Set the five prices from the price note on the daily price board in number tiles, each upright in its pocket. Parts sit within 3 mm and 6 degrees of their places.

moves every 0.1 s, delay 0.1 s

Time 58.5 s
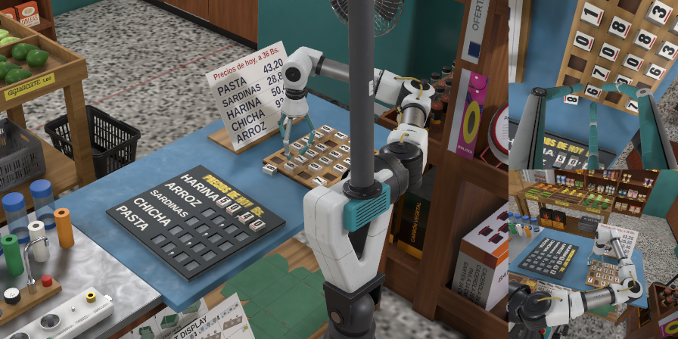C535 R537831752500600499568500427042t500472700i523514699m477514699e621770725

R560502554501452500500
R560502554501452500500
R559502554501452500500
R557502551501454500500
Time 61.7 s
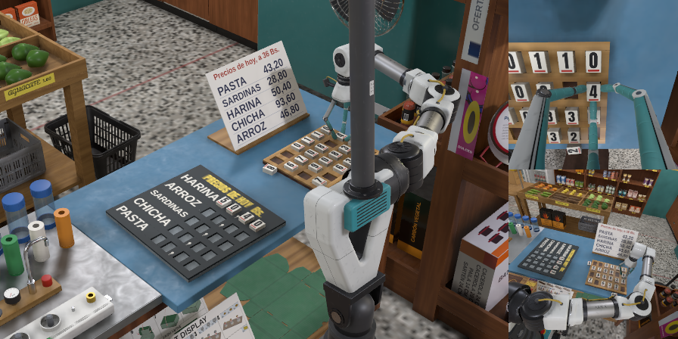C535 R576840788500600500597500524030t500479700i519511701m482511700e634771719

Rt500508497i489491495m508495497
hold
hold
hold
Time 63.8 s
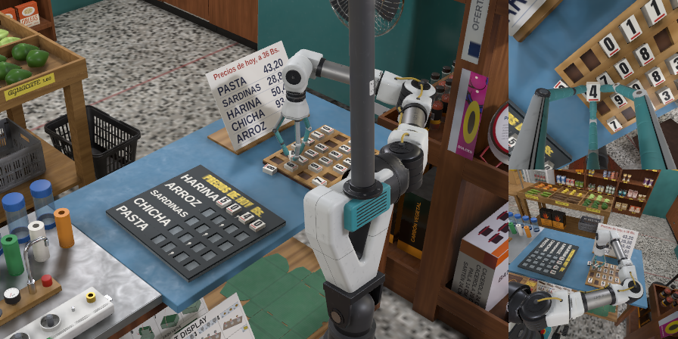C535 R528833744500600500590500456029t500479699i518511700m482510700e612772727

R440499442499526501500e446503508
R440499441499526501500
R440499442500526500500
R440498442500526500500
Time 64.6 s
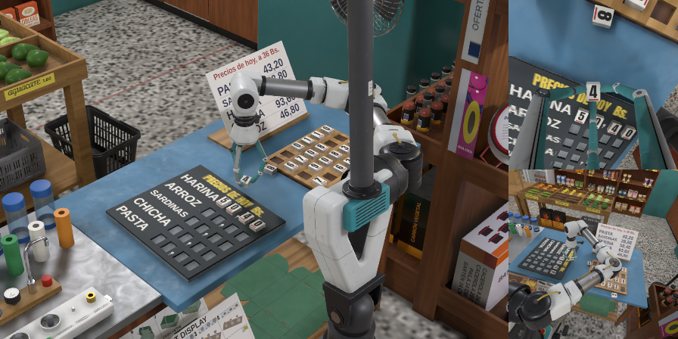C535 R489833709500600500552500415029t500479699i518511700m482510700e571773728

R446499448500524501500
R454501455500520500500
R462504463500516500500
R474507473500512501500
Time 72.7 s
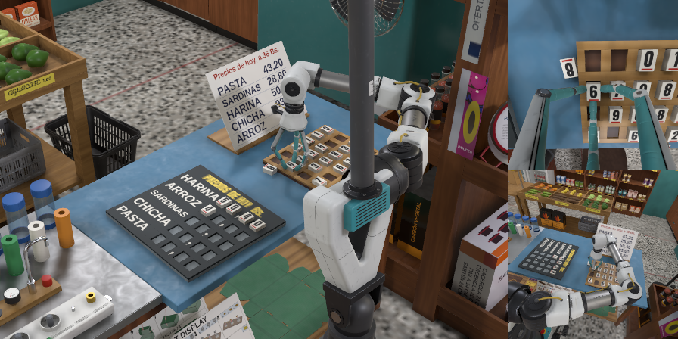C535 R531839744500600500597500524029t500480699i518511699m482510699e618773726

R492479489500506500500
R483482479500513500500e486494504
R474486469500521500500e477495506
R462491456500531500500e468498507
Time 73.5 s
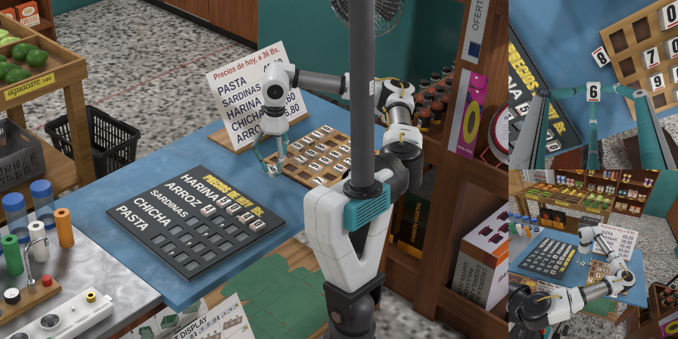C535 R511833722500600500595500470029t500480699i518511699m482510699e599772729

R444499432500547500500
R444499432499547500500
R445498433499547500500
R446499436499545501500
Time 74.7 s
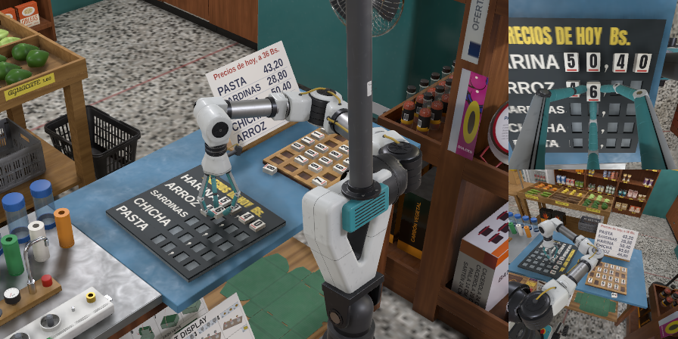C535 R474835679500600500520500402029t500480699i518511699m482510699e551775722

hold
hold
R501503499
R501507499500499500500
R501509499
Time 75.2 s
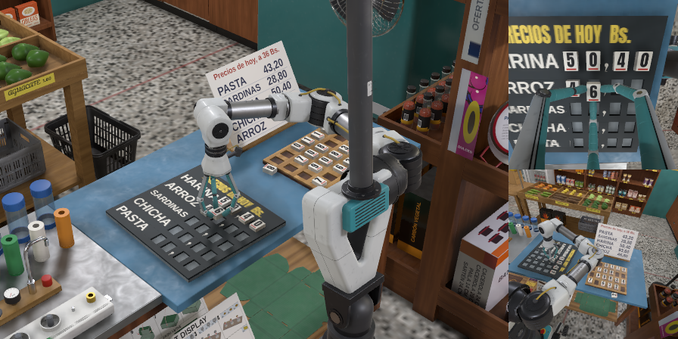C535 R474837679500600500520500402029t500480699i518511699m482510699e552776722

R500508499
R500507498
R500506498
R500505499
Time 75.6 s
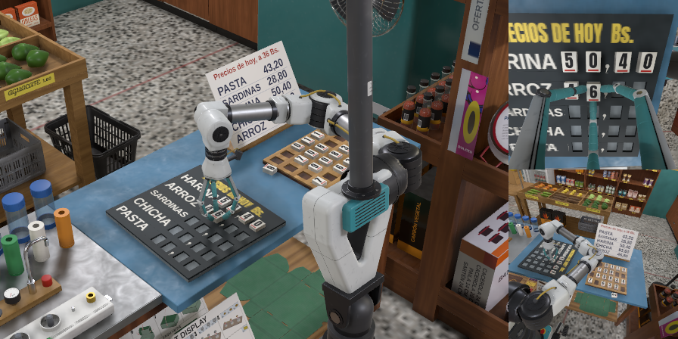C535 R474839679500600499521500402029t500480699i518511699m482510699e552777722

R500504499
R500503499
hold
hold
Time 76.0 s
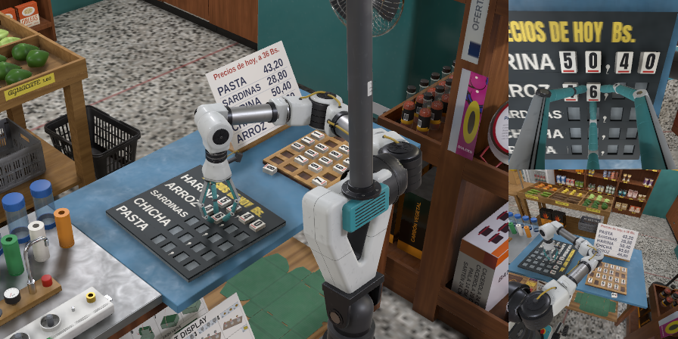C535 R474841679500600499521500402029t500480699i518511699m482510699e552778722

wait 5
Rt500500501i500499500m501500500
Rt500499500i500500501m500500501
Ri501500500m499500500
Rt500499499i501500499m499501499
Rt500498499i502501499m498501499
Rt500497500i502501500m498502500
R500499499m499501500
hold
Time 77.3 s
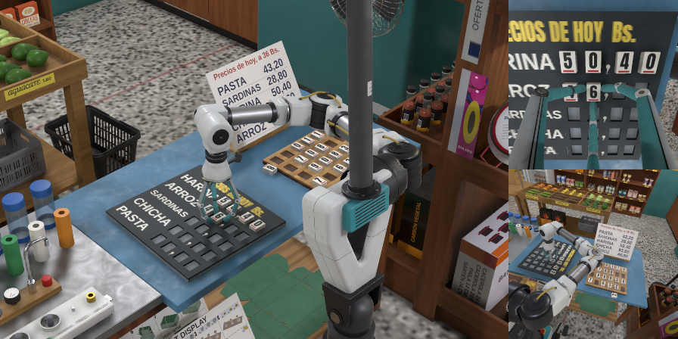C535 R474841679500600499521500402036t500475699i521513699m479512699e552778722

hold
Ri502501500
R500498499
hold
R500494498
R500488498i499500500
R502483500501499499500
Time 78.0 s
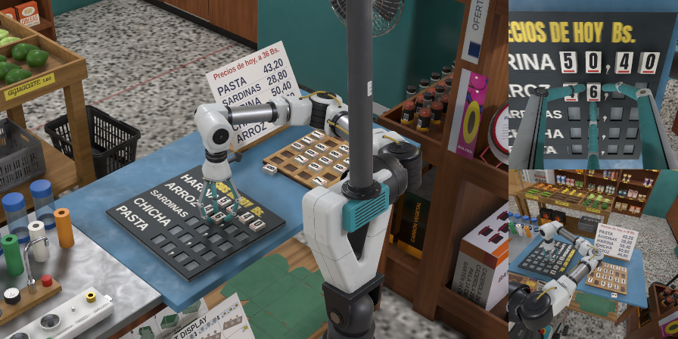C535 R474839679500600500521500402037t500475699i522514699m479512699e552778722

R506482504501497499500i499499500m499500500
R514484510500493499500i500499500
R524487519500489500500
R536490530500483500500
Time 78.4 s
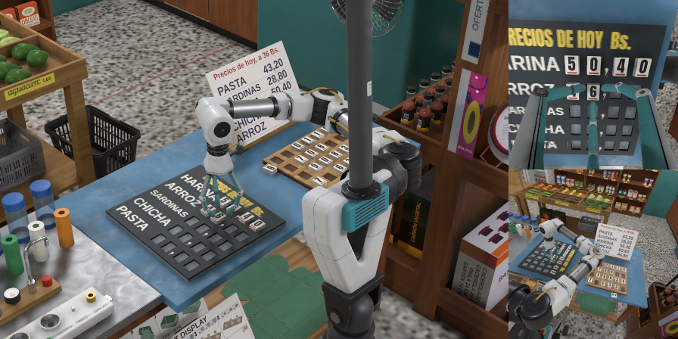C535 R478835682500600500527500404037t500475699i522513699m478512699e555775723

R547494541500477500500
R556497548500472500500
R561498552500469500500
R563499553500469500500e581496510
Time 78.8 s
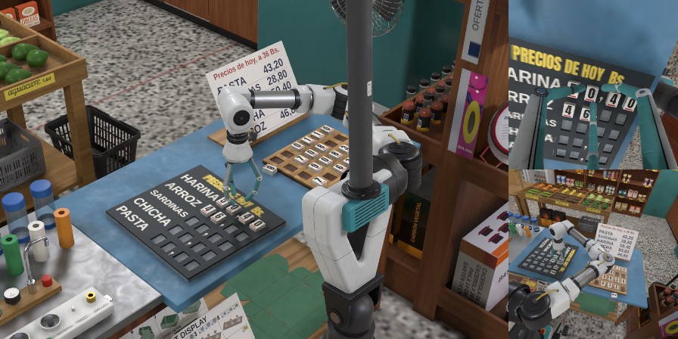C535 R494833696500600500552500414037t500475699i522513699m478512699e576774729

R564499554500468499500e581494505
R564499554500468499500
R564499554500468499500
R563498553500468500500
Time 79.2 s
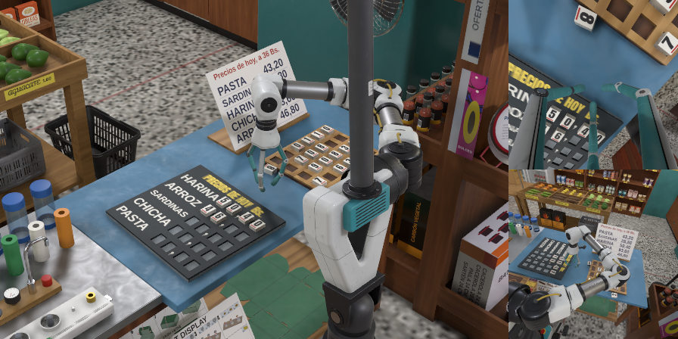C535 R514833713500600499578500437037t500475699i522513699m478512699e601773729

R563498553501468500500
R563498554501468500500
R564499554501468499500
R564499554501469499500
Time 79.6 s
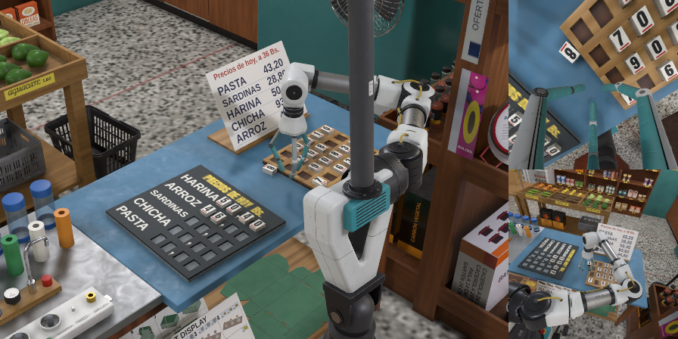C535 R534833731499600500595500467037t500475699i522513699m478512699e622772724

R564499554501468499500
R562498553501469500500
R559498550500470500500
R553500544500473500500
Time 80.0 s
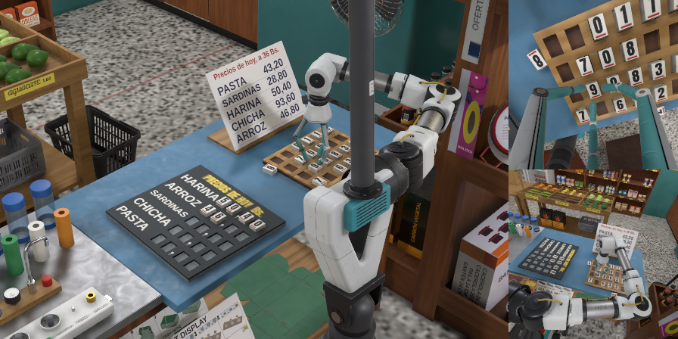C535 R552833746500600500600500496037t500475699i522513699m478512699e634771719

R545502537500477500500
R534504528501483499500
R524505519501488499500
R514505511
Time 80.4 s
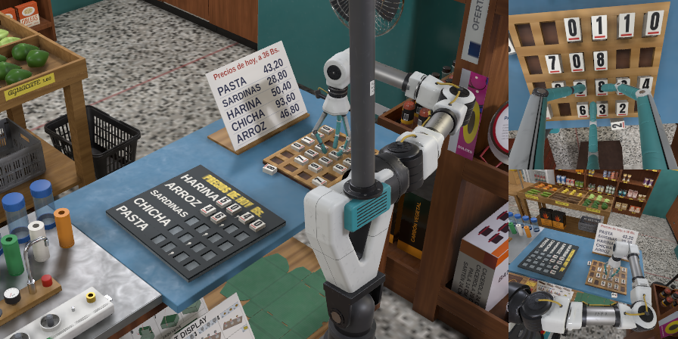C535 R567835758500600499598500522037t500475699i522513699m478512699e644770714

R507503505501496500500
hold
hold
hold
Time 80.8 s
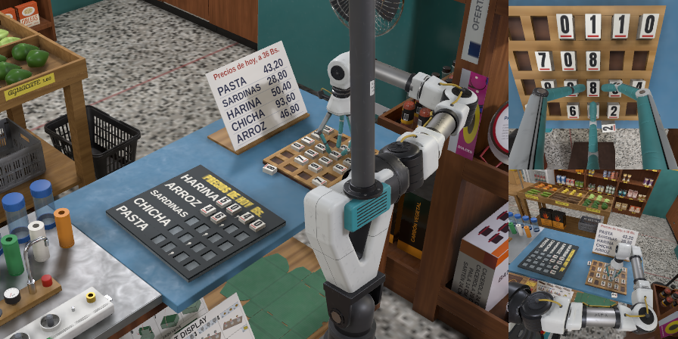C535 R569836760500600500597500525037t500475699i522513699m478512699e645770713

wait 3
R499498498
hold
hold
R499503498t500498500i502501500m498501500
R499508498
R499512498t500498500
R499511499
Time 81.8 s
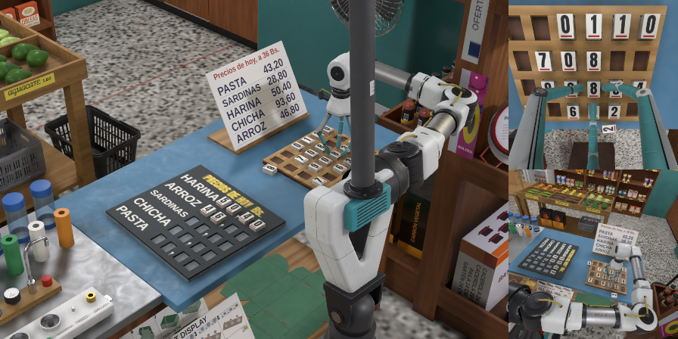C535 R568837760500600500597500525040t500474699i523514699m477513699e644770713

R500508499
hold
hold
hold
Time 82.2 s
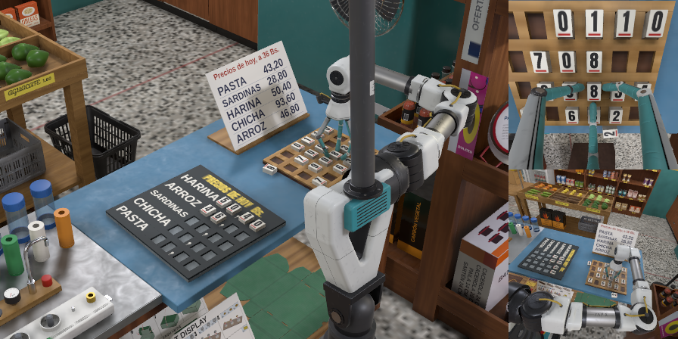C535 R568840760500600500597500525042t500473699i523514699m476513699e645771713

hold
Rt500507500i494496500m506497500
hold
hold
Rt500503500i497498500m503499500
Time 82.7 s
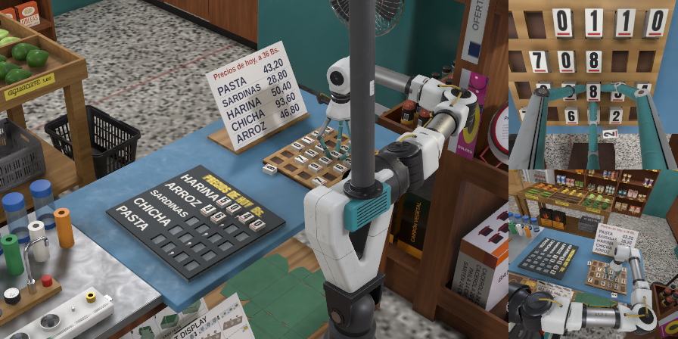C535 R568840760500600500597500525031t500478700i519511700m481511699e645771713

Rt500505500i495496500m504498501
Rt500506500i493495500m506497501
Rt500507499i491494499m507496500
Rt500508498i490493497m508495498
Rt500508497i489492496m508494496
hold
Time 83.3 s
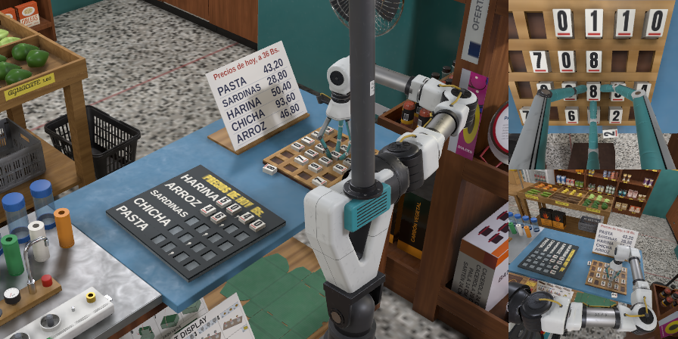C535 R568840760500600500597500525029t500479700i518511701m482510701e645771713

hold
hold
R500492498
R499485498
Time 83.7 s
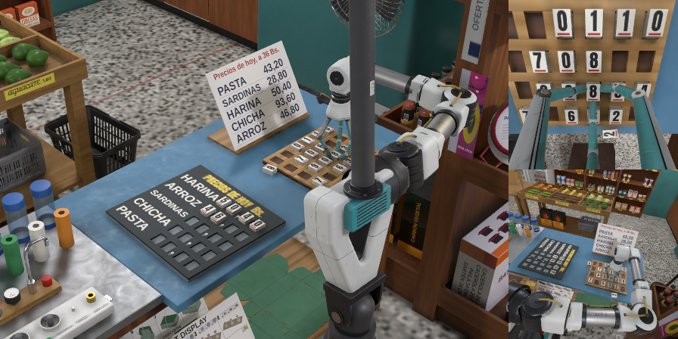C535 R568840760500600500597500525029t500479700i518511701m482510700e645771713

R496480495500502500500e499494501
R491479489500505500500
R483483480500509500500
R474487470500514500500
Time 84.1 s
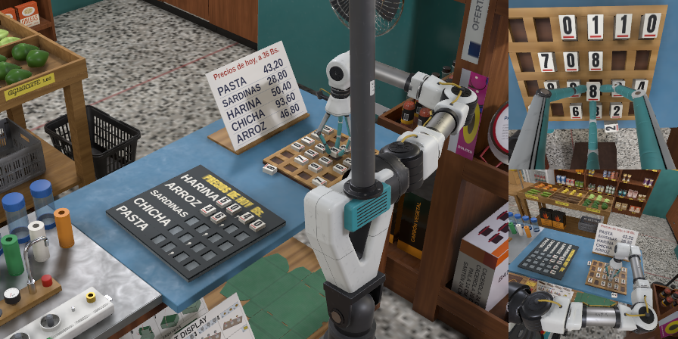C535 R566834757500600500598500521029t500479700i518511701m482510700e644769714

R462492457500521500500
R452495447500526500500
R446497440500530500500
R444498437499531500500
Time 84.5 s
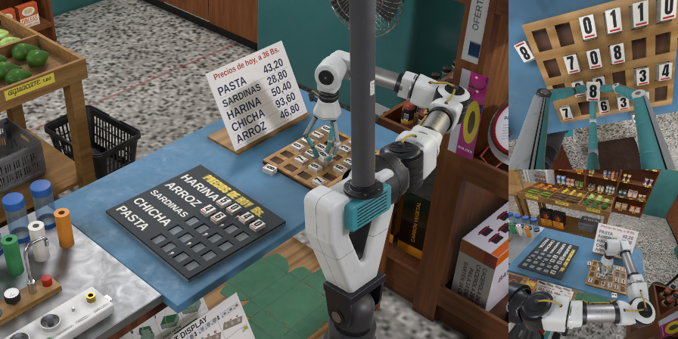C535 R553833743500600500600500496029t500479700i518511701m482510700e637770718

R444498436499532500500e457504520
R443498435499532500500e452503520
R443498436500532500500
R443498436500532500500
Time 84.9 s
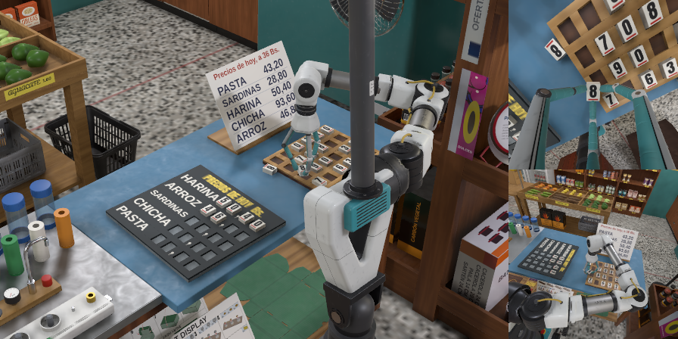C535 R534832724500600500593500463029t500479700i518511701m482510700e622771725

R444499435500532500500
R444499436500532500500
R444499436499532500500e427504508
R443499436499532501500
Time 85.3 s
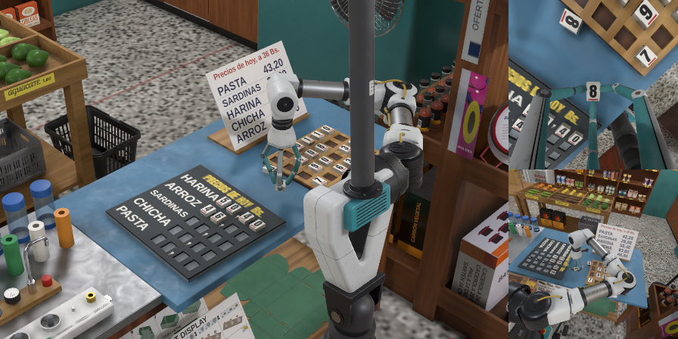C535 R517833704501600500575500433029t500479700i518511701m482510700e599773729

R443499436499533501500
R443499436500532501500
R446499438500531500500
R450499442500529500500
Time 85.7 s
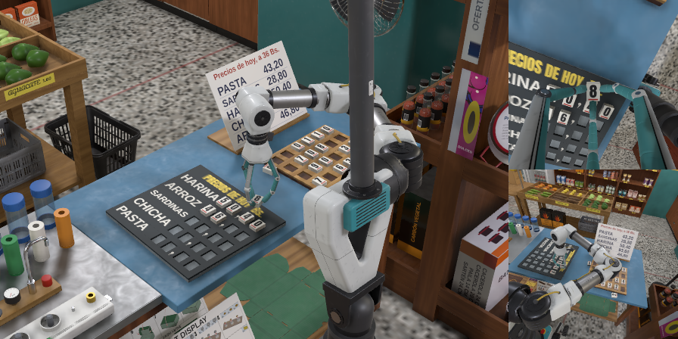C535 R498833685500600500547500412029t500479700i518511701m482510700e573774728

R457501450500525500500
R465503459500520501500
R475506470500514501500
R484508480500510501500
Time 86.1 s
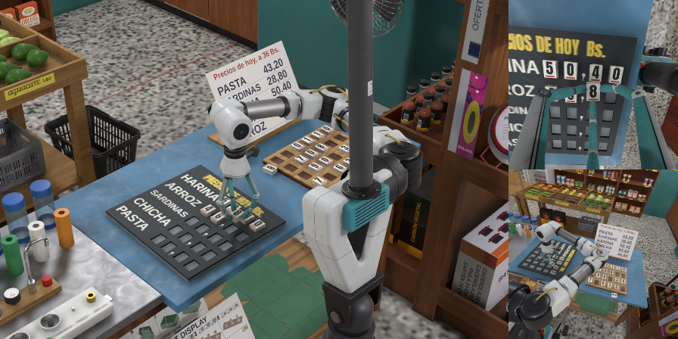C535 R486834671501600500525500403029t500479700i518511701m482510700e556774723

R491507489
hold
hold
hold
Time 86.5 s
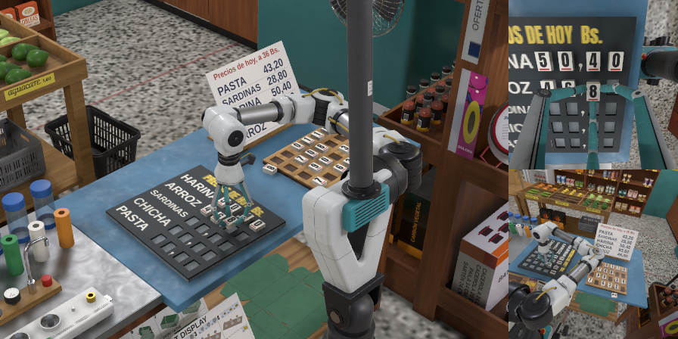C535 R483836668500600500520500402029t500479700i518511701m482510700e553776722

hold
hold
hold
R501499499
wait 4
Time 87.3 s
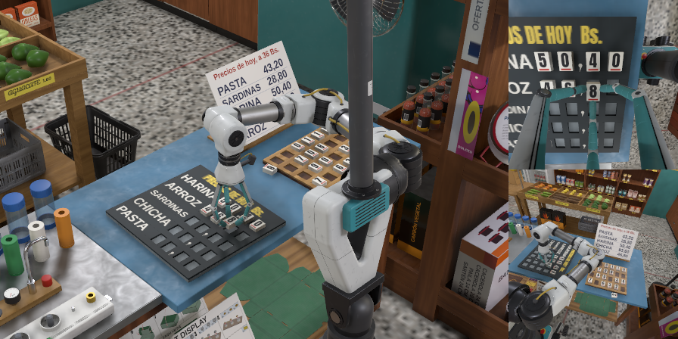C535 R484836669500600500520500402029t500479700i518511701m482510700e553776722

R500503499500499500500
R500506498500498500500
R500508498
R500508498
R500507499
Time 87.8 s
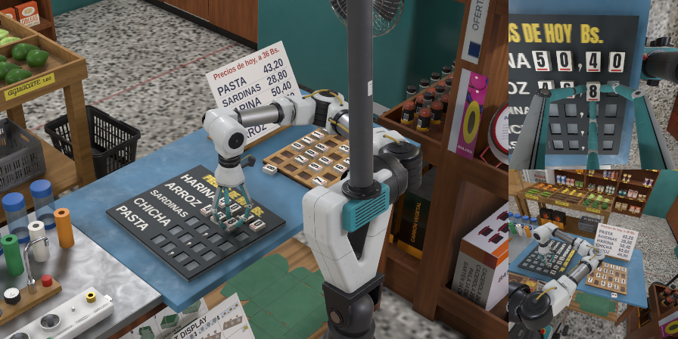C535 R484838668500600500522500402029t500479700i518511701m482510700e553777722

R500506499
R499505499
R499505498
hold
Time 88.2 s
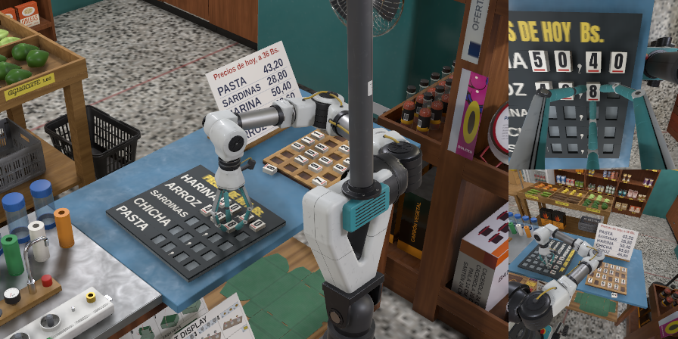C535 R484840668500600500522500402029t500479700i518511701m482510700e553778722

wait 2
R500500499t500501500i500500499m501500500
Rt500501500i500500501m500500501
Rt500499500i501500500m499500500
Rt500499500i501500500m499500500
R500499499t500498500i502501500m498501500
R500497499t500497500i503501500m498502500
R500491499t500494499i507503499m495504499
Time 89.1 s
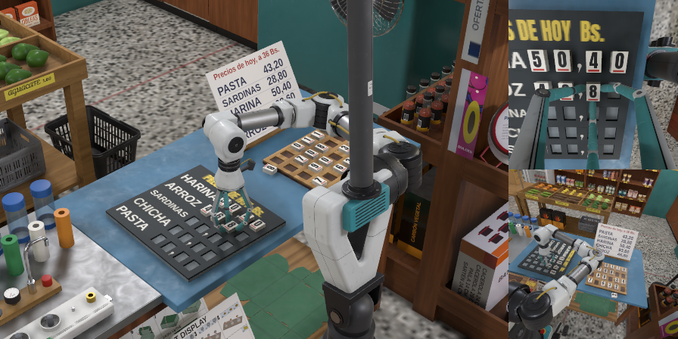C535 R484840668500600500522500402033t500476700i520512700m480510700e553778722

R501486499t500497499i505502499
R504482502501498500500i502501499m498501499
R508482507501495500500i499500500
R517485517500490500500
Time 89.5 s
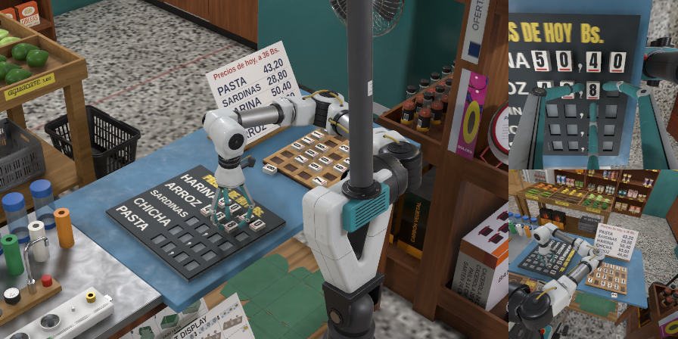C535 R484837669500600500523500403043t500472699i525514699m476514699e554776723

R526489528500484500500
R538493541500477500500
R547496552500471500500e571494518
R554497558500467499500
